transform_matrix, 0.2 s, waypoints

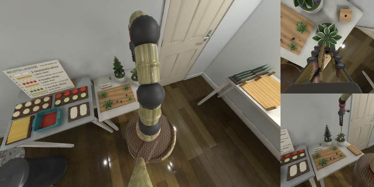R 450 -475 345, 0 0 -100, -6 -100 0, 14. Base. Camera 12 128 959, 27 -43 -86, -84 -54 0
matrix: 0.998 -0.061 0.002 0.450 -0.061 -0.998 0.001 -0.475 0.002 -0.001 -1.000 0.345; gripper: 0.014
base: 0.000 0.000 0.000

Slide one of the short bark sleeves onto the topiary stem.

matrix: 0.999 -0.050 0.003 0.451 -0.050 -0.999 0.005 -0.475 0.003 -0.006 -1.000 0.262; gripper: 0.011
